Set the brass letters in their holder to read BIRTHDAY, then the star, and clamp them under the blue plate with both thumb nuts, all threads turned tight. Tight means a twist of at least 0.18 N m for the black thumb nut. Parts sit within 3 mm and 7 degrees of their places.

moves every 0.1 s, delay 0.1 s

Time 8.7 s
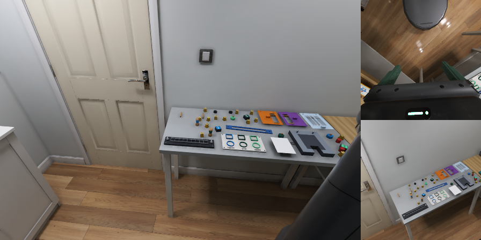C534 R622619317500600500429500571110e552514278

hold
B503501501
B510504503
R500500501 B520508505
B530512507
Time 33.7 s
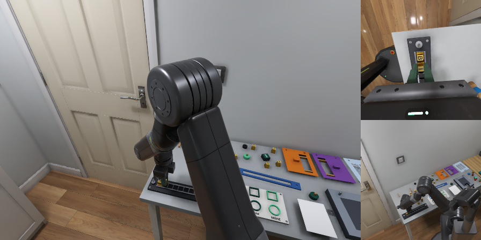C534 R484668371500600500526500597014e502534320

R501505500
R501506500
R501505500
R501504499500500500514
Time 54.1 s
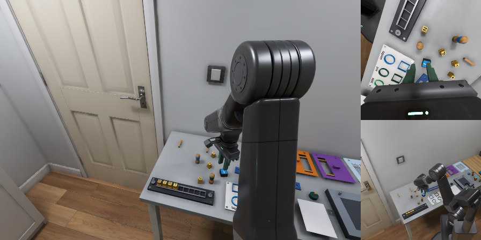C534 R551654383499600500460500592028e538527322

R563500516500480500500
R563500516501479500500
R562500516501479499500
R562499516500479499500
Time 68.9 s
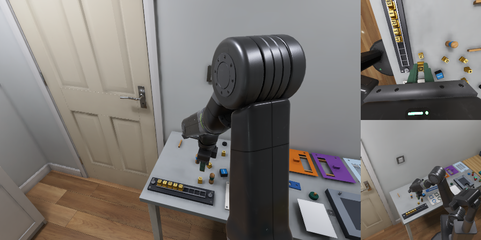C534 R522652376496600503529498596014e528524314

R463529473499498501500
R473534480499498501500
R486527489
R495515496
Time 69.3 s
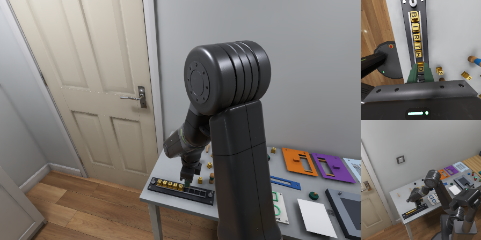C534 R508663366495600502526500596014e518526315

R499506498
hold
hold
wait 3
R502500501
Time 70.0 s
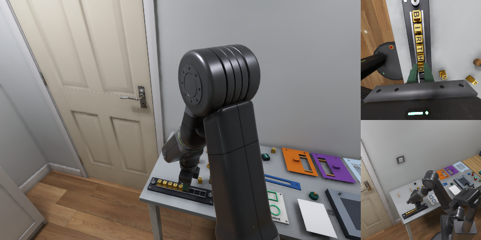C534 R507667365495600501526500596014e515528318

hold
hold
hold
R500501499
R499503499
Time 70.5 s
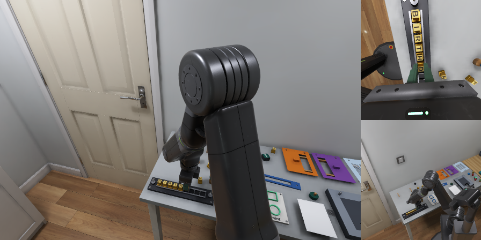C534 R507667365495600501526500596014e516529318

R499505499500499500500
R500507499
R501506499
R501504499500500500514
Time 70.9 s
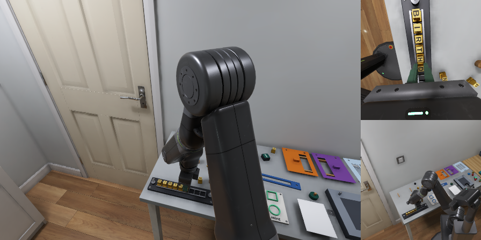C534 R506670365495600501526500597014e514530320

hold
hold
hold
R500500500
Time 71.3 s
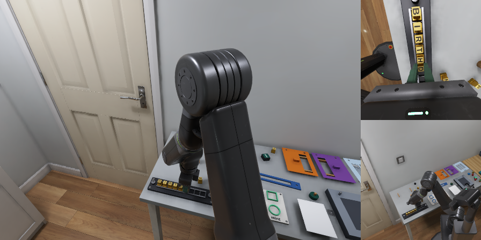C534 R507671365495600501526500597023e514530321

hold
R501499499
R502495500
R505489501500499500500
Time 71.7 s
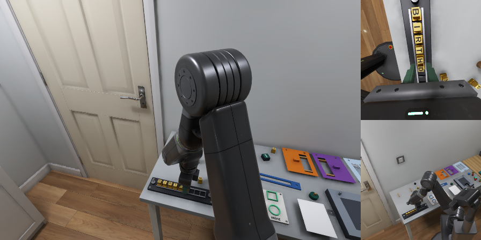C534 R507671365495600501525500597028e514530321

R513476506501495500500
R524466511501490499500
R538466518501486499500
R549474525501484499500
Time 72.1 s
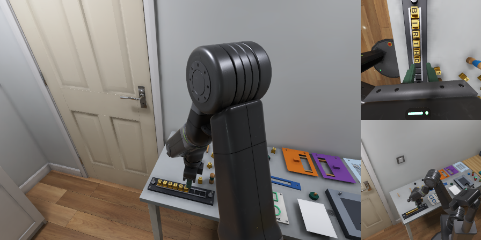C534 R512662368495600502518499598028e520526315

R556486528501483498500
R558495528501483498500
R558500529501483498500
R559500529501483498500
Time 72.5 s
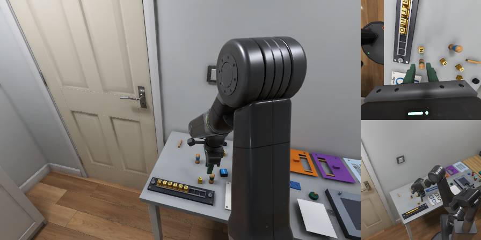C534 R534655379497600502494498600028e531525318

R559500529501483498500
R558500528501483498500
R558500529501482498500
R558500528501482498500
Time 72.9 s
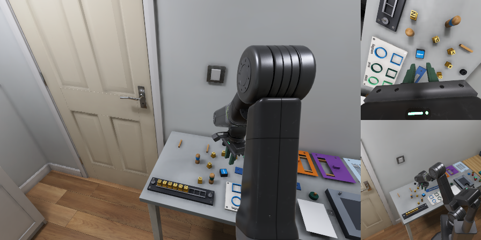C534 R559655392498600503469497595028e543530327

R558500528501483498500
R558500528501483498500
R558499528501483498500
R558499528501483498500
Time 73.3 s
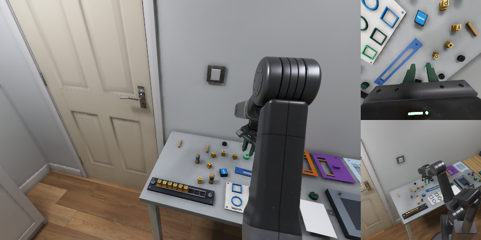C534 R584655404499600503445497584028e555538336

R558499528501483498500
R557500528501482498500
R555503527501482498500
R552508525501483498500
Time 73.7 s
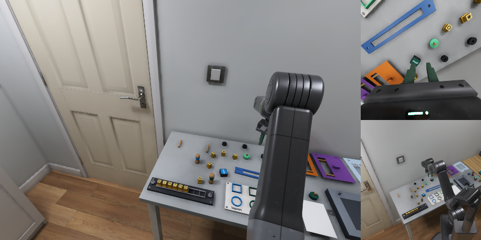C534 R609655417501600504426498567028e567550345

R541518520501486498500
R529525514500489498500
R515522507
R506514502501498499500
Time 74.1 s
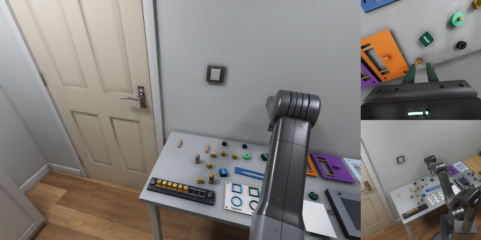C535 R627662426502600504413500549028e578566353

R501505500
R500501499
R499499499500500500500
hold
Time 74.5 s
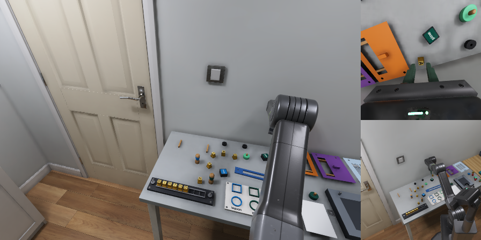C535 R629666426503600505412500548028e579569354

R500500499
R500503499
R500507499
R500512500
R500515500
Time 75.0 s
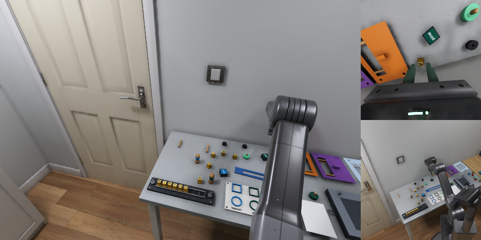C535 R629669427503600504412500548028e579570355

R500514499
R500510499500500500472
R500504499
hold
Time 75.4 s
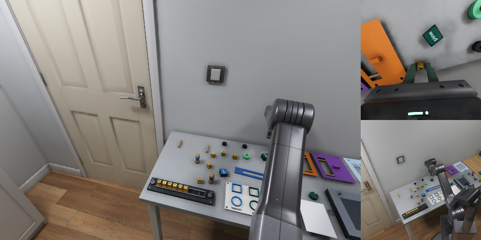C535 R629674427503600504412500548028e580573356

hold
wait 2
R500498499
R500495499
R500488499
